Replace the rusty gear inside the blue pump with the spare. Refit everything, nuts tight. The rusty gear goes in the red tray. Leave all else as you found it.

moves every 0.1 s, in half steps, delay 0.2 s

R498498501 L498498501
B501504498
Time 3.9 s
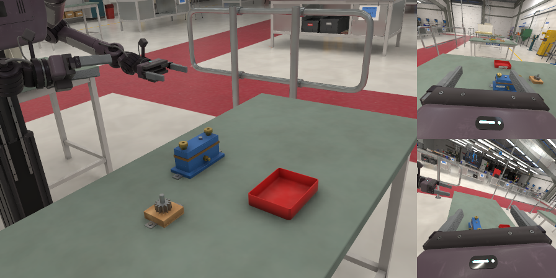C525 R429552474583507555553457426110e302529409 L463581559580507441441500420110e339544620

B505513493
B510525486
B515536480
B519545475
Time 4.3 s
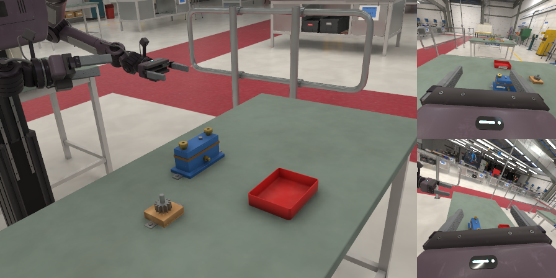C525 R432551475585507553550458425110e304529413 L469580558579507438438501421110e346544623

B521552472
B522554471
B522552471
B520548473
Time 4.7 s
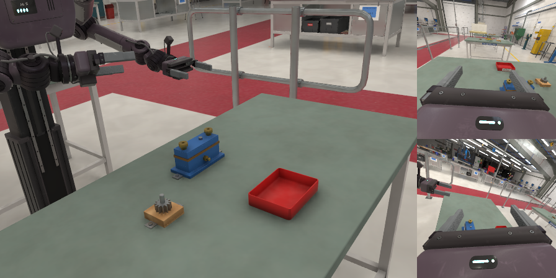C525 R448552480588507546545458421110e314530428 L490581561574507433433500426110e373544634

B517542476
L492496497 B513532482
B509521488
B504509495
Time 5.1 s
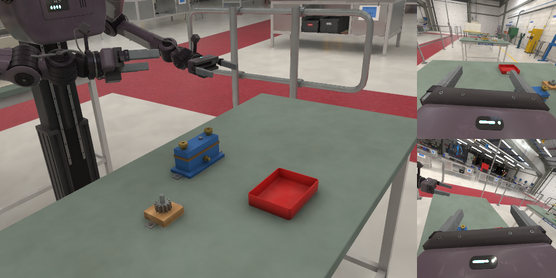C525 R461552483591508540539458418110e323529440 L508582560568507428427500431110e397544642

hold
R490498498
hold
hold
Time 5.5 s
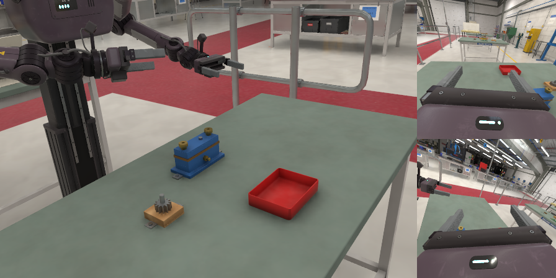C525 R461552482592507539538457418110e324529442 L509581559568507427427500432110e399544642

hold
hold
hold
hold
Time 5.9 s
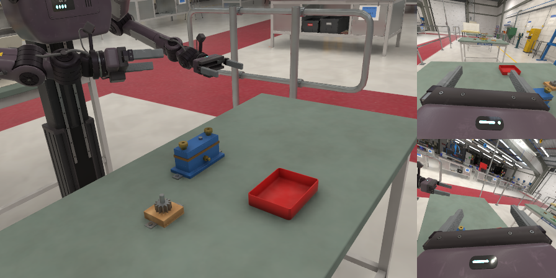C525 R462552482592507539538458418110e324529442 L510581559568507427427500432110e400544642

hold
R491504491503506507460 L493494488510502507460
R488512479506514515460 L490492472519504513500
R482520469510522522460 L487490460528508518500
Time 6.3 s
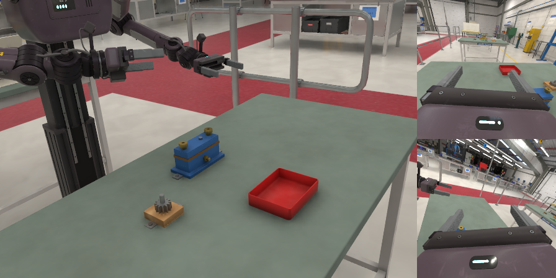C525 R461552482592509537538459417110e324529442 L509581558567511427426501432110e400544643

R476524460510526528500 L482488453536510521500
R475524459511528530500 L478488451539510524500
R475526459513528529460 L477490449537510525500
R474526457513528529460 L477492449537510525500
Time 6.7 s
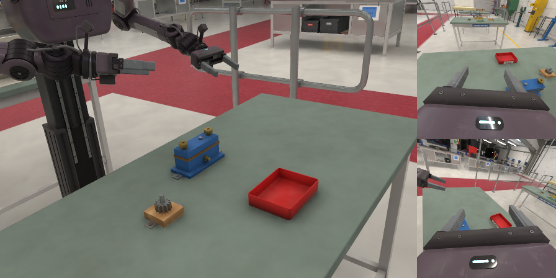C525 R456557473595525521528473408087e318525442 L506579548559539429422505438070e410540649

R474526457511528530466 L478494451537510525500
R476524460510526528500 L479496457537508523500
R476524465511524526500 L480498459533508520500e673480467
R478518470510520522500 L483498466527508516500e662462457
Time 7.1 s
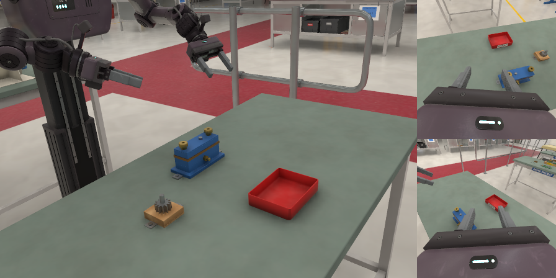C525 R451563464590544505512486402039e315521442 L501577537544566440416507446070e439539649

R481512478505516517500 L487498480521504513500e634440458
R485510485504512514500 L486500482518504512500e612438457
R485508487505510511500 L488500488516502512500e589454454
R486510484505512511500 L491500491516502511500e563488446
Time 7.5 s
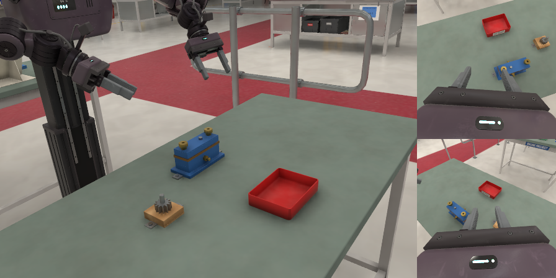C525 R447567458582557496500494400039e316519441 L498578530534581452413508451070e469529640

R486510484505510511500 L490500487516502511500e545526439
R489508490505508511500 L487500482513504510500e533540431
R491506489504508509500 L488498477513506510500e539516435
R489508490504508509500 L488498479513506510500e547482442
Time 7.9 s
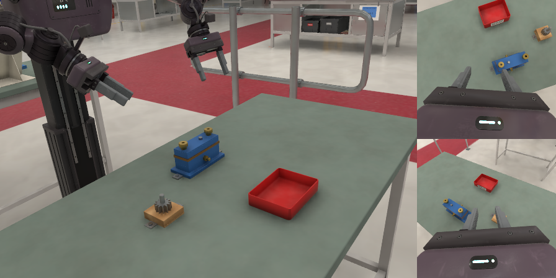C525 R445569455577563493493497400039e317519440 L496578527527588461412507454070e479530628

R489508490504508509500 L489498481513504510500e549456448
R490506491503508507500 L488500483515504509500e548446450
R490502493501506506500 L488500483515504509500e545440447
R493502494500504504500 L488500483515504509500e539442445
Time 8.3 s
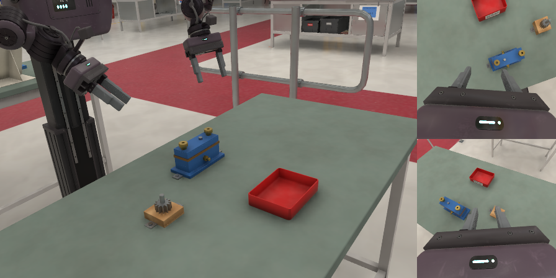C525 R443571453573568490488499401039e318518440 L494578523520593469410505457070e489522616

R494502496502504504500 L490500483515504509500e532448444
R494502496502504504500 L490502483516504511500e526454440
L487502480518504512500e524454430
R497500499501502502500 L483506471524506515500e522442403
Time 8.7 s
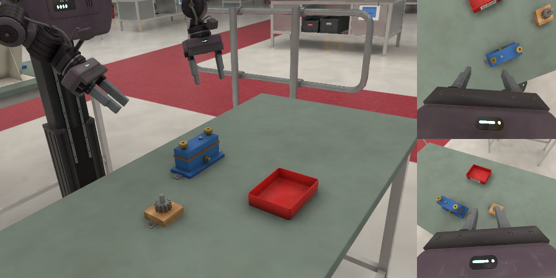C525 R442571451570570489484500401039e319518439 L492579519513597480408504460070e496511605

L482506469527508516500e516442397
L487502475521506513500e507456418
L492500486512502508500e501478449
Le499492474
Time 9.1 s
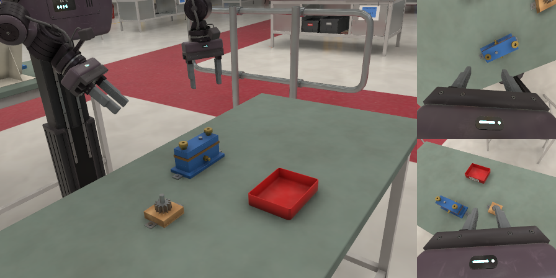C525 R442572451570571488483500401039e320519439 L489580512501600499406500465070e499499586

R499496507
L498500505500502500500
hold
hold
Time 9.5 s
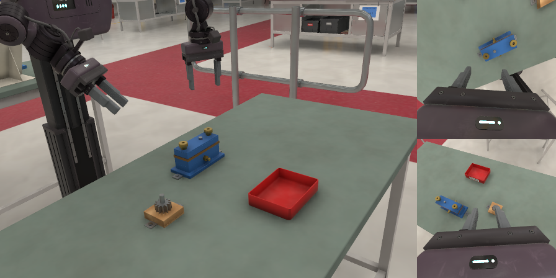C525 R442571452570571488484500401039e320518439 L489580512500600500406500465070e499498583

R497502499e504504498 L498502501e500502496
R498510501e501516497 L498510501e498510496
R497524503e502530499 L497524503e500528496
R498540505e502538499 L499538503e500538496
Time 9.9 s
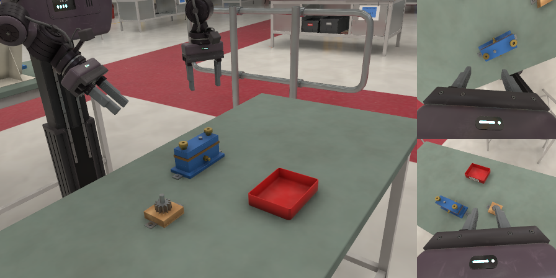C525 R442573451570571488483500401039e320519439 L489582512500600500406500465070e499499583

R499548503e503542501 L499548503e499542494
R500540500e502538499 L499542503e499538494
R498532501e504534498 L499532503e500534496
R497532503e504536498 L498530501e500534496
